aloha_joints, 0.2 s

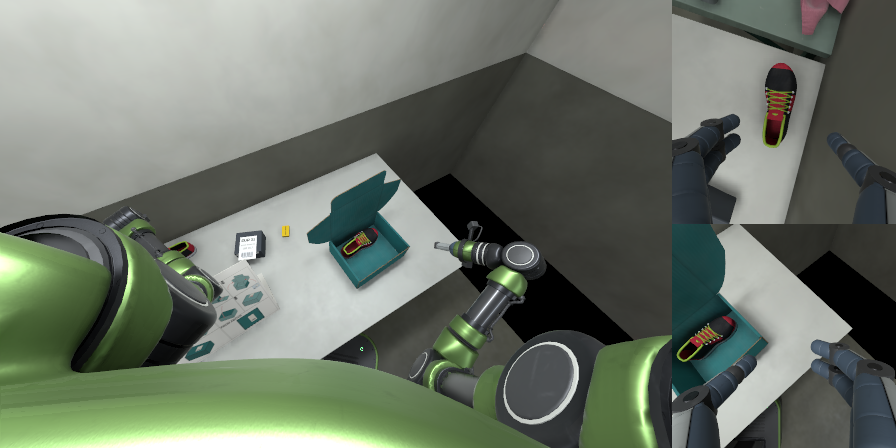R joints 30 -5 123 53 -109 66, 478 -306 1102, 53 3 -85, 7 -100 1, 59, tips 0 -39 145, 12 37 147, -12 37 146. L joints 63 24 72 2 -46 161, 352 805 1003, -7 25 -96, 65 74 14, 95, tips 0 56 145, 12 -55 146, -12 -55 147. Torso joints 799. Base. Camera 99 15 1788, 49 9 -87, 18 -98 0
[1.101, 0.420, 1.249, 0.027, -0.800, 2.816, 0.75, 0.000, 0.056, 0.145, 0.012, -0.055, 0.146, -0.012, -0.055, 0.147, 0.529, -0.084, 2.144, 0.932, -1.904, 1.158, 0.47, 0.000, -0.039, 0.145, 0.012, 0.037, 0.147, -0.012, 0.037, 0.146, 0.799, 0.000, 0.000, 0.000]

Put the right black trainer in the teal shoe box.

[1.115, 0.471, 1.147, 0.006, -0.738, 2.843, 0.75, 0.000, 0.056, 0.145, 0.012, -0.055, 0.146, -0.012, -0.055, 0.147, 0.531, -0.084, 2.143, 0.933, -1.905, 1.156, 0.47, 0.000, -0.039, 0.145, 0.012, 0.038, 0.147, -0.012, 0.037, 0.146, 0.799, 0.000, 0.000, 0.000]
